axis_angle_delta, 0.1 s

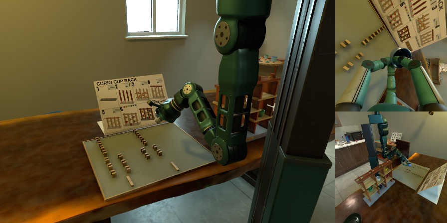R 354 -264 170, 46 -65 -60, -51 -75 41, 2, tips 0 -8 153, 9 5 152, -7 4 152. Base. Camera 127 656 605, 20 -90 -39, -98 -22 2

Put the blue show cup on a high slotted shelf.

position: -0.1 0.0 0.0; rotation: -0.14 -0.92 0.38 0.1; gripper: 0.0; thumb: 0.0 0.3 -0.1; index: -0.5 -0.3 -0.2; middle: 0.4 -0.2 -0.2
base: -1.4 0.0 0.3
